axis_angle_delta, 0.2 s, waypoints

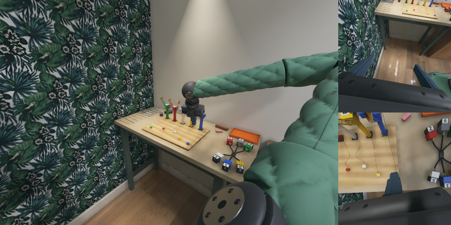R 392 -737 142, 2 -35 -94, -100 -6 0, 0. L 829 -31 197, 1 -76 -65, -99 7 -11, 110. Camera 111 -81 477, 53 -77 -36, -82 -57 0

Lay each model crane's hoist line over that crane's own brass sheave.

right position: 0.1 0.0 -0.1; rotation: 0.11 0.11 -0.99 0.5; gripper: 1.5
left position: 0.0 0.0 0.0; rotation: -0.84 -0.53 0.09 0.1
